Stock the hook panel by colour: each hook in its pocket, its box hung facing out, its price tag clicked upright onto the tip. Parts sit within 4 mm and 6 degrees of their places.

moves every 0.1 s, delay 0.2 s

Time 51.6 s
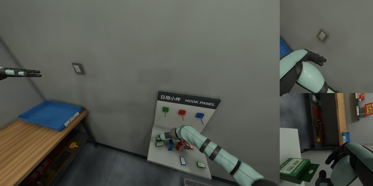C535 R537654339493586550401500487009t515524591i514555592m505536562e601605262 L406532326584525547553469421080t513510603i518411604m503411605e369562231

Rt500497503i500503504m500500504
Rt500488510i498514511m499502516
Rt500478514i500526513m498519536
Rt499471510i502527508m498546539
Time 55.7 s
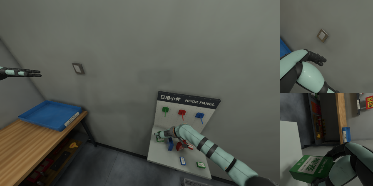C535 R539651346500586550400501499051t513509605i518572605m503572606e600602265 L406532326584525547553470421080t513510603i518411604m503411605e369562231

R508472522500514500500
R507482518500511500500
R504491510500506500500
R502497502
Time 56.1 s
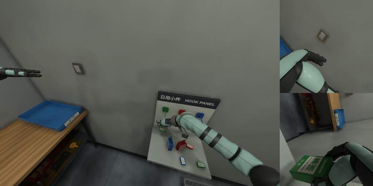C535 R542638354510587549402500520051t513509605i518572605m503572606e600597270 L406532326584525547553469421080t513510603i518411604m503411605e369562231

hold
R501498498501500500500
hold
hold
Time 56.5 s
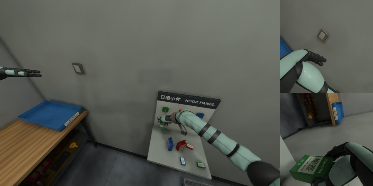C535 R543636357513587548403500525051t513509605i518572605m503572606e600596271 L406532326584525547553469421080t513510603i518411604m503411605e369562231

R502499504502499500500
R504499510503499499500
R505498514
R505498517501500500500
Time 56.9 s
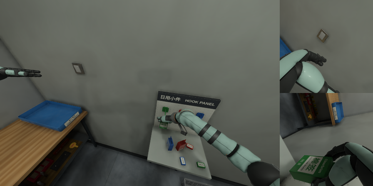C535 R544636359513586550403500524051t513509605i518572605m503572606e599595272 L406532326584525547553470421080t513510603i518411604m503411605e369562231

R506499518
R505498516
R504499510
R502500505
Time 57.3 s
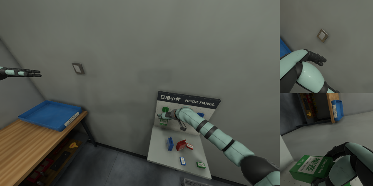C535 R546636367513585551403500524051t513509605i518572605m503572606e595593276 L406532326584525547553469421080t513510603i518411604m503411605e369562231

R502500502
hold
hold
Rt499502500i500499500m500499500
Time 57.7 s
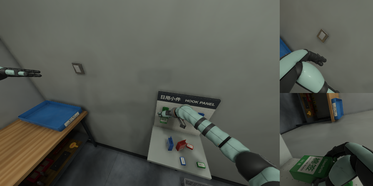C535 R547636369513585551403500524051t513509605i518572605m503572606e593593277 L406532326584525547553469421080t513510603i518411604m503411605e369562231

Rt500501500
Rt500499500i500501500m500501500
Rt500499500i500502500m500502500
Rt500498500i500503500m500503500
Rt500497500i500503500m500503500
Rt500497500i500502500
Rt500497500m500501500
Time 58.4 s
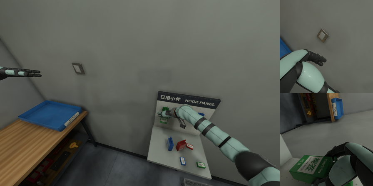C535 R547636369513585551403500524054t513507605i518574605m503574606e593593277 L406532326584525547553469421080t513510603i518411604m503411605e369562231

R500498497t500496500i500502500m500502500
R498498488t500495500i500504500m500504500
R496499478i500503500m500503500
R497500473498504503500t500495500i500505500m500505500
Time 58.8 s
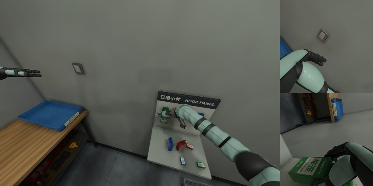C535 R546636368513585551403500524060t513503605i518576605m503576606e595594276 L406532326584525547553469421080t513510603i518411604m503411605e369562231

R500502471495509507500i500503500
R505505473491514512500
R510507478488519516500
R512508482487522517500
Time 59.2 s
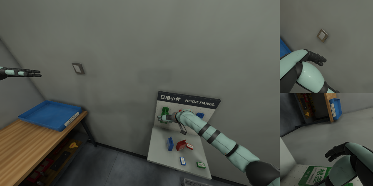C535 R545637358512587547405497531070t513498605i518581605m503581606e600597270 L406532326584525547553469421080t513510603i518411604m503411605e369562231

R512509485487522517500
R514509487487522517500
R514508487487523517500
R513509487487523517500
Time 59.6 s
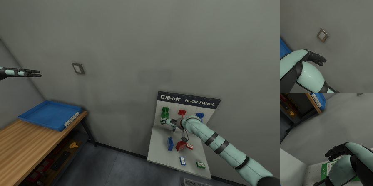C535 R549641350501596528422483561071t513497605i518581605m503582606e604602262 L406532326584525547553469421080t513510603i518411604m503411605e369562231

R513509488487522517500
R513510489487522517500
R512511490487522517500
R511511491488522517500e496514483
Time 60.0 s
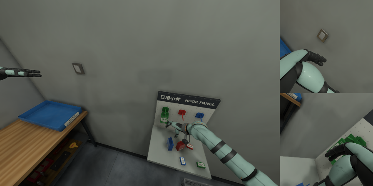C535 R555646343479597509458483589071t513497605i518581605m503582606e606608252 L406532326584525547553470421080t513510603i518411604m503411605e369562231

R510511492488522516500
R507511494490518514500
R504509496493513511500
R502505498496507505500
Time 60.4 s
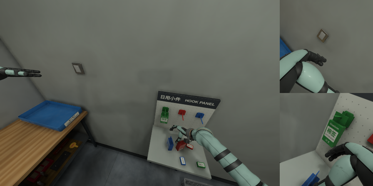C535 R559651339457590501492495600071t513497605i518581605m503582606e604613246 L406532326584525547553470421080t513510603i518411604m503411605e369562231

R501500499498503501500
hold
hold
R499510500501499500500
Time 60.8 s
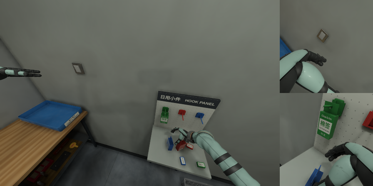C535 R559653339450587501502500600071t513497605i518581605m503582606e603614245 L406532326584525547553470421080t513510603i518411604m503411605e369562231

R498520500
R497524499
R497525499t500501500i500497500m500498500
R497521500t500504500i500495500m500496500
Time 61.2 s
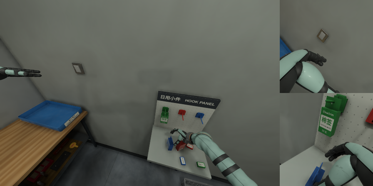C535 R558659339450587501502500600071t513497605i518581605m503582606e600616245 L406532326584525547553470421080t513510603i518411604m503411605e369562231

R499515500500500500500i500495500
R499511499i500495500m500496500
R499509499t500503500m500495500
R500505499t500503500
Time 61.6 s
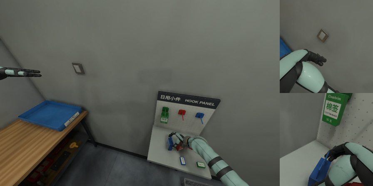C535 R557668339450587501501500600064t513501605i518577605m503578606e597617246 L406532326584525547553469421080t513510603i518411604m503411605e369562231

Rt500503500
Rt500503500i500497500
Rt500500499i500499500
Rt500501500i500498500m500499500
